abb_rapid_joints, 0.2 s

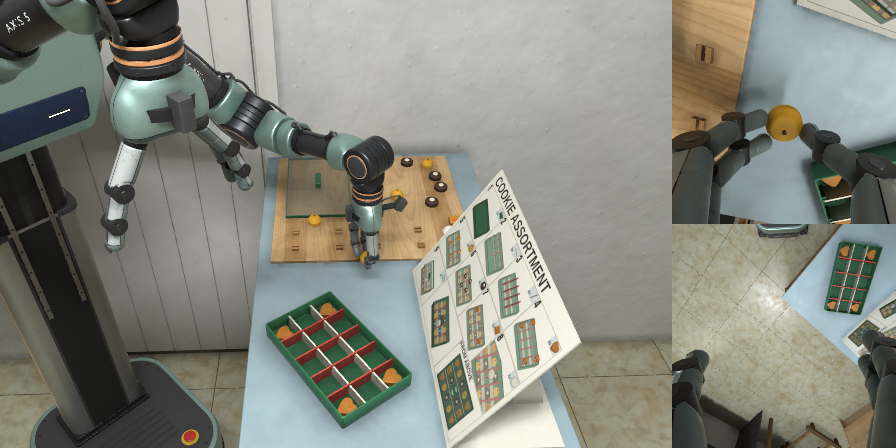R joints 108 -21 9 7 -116 -67, 623 -10 1380, 0 0 -100, 0 100 0, 126, tips 0 -75 146, 12 74 147, -12 74 147. L joints 14 34 85 34 -100 147, 478 449 922, 0 0 -100, 86 -51 0, 24, tips 0 22 145, 12 -21 147, -12 -18 146. Torso joints 831. Base. Camera 1075 -245 1741, -55 56 -63, 72 70 0
T_ROB_R: MoveAbsJ [108.4,-20.7,9.1,7.1,-116.2,-67.1], vmax, fine, tool0;
T_ROB_R: g_MoveTo 126.1;
T_ROB_R: Set_thumb [0.0,-74.9,145.6];
T_ROB_R: Set_index [11.5,73.7,146.7];
T_ROB_R: Set_middle [-11.5,73.7,146.7];
T_ROB_L: MoveAbsJ [13.7,34.0,85.3,33.6,-99.9,146.8], vmax, fine, tool0;
T_ROB_L: g_MoveTo 24.1;
T_ROB_L: Set_thumb [0.0,21.7,145.3];
T_ROB_L: Set_index [11.5,-21.4,146.5];
T_ROB_L: Set_middle [-11.5,-17.6,145.5];
Set_torso [831.2];
Set_base [0.0,0.0,0.0];

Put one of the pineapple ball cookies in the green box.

T_ROB_R: Set_index [11.5,73.6,146.8];
T_ROB_R: Set_middle [-11.5,73.6,146.8];
T_ROB_L: MoveAbsJ [17.4,24.5,85.7,23.9,-103.2,149.6], vmax, fine, tool0;
T_ROB_L: g_MoveTo 9.6;
T_ROB_L: Set_thumb [0.0,18.4,144.4];
T_ROB_L: Set_index [11.5,-15.9,144.9];
T_ROB_L: Set_middle [-11.5,-17.4,145.5];
Set_base [0.2,-0.1,0.0];
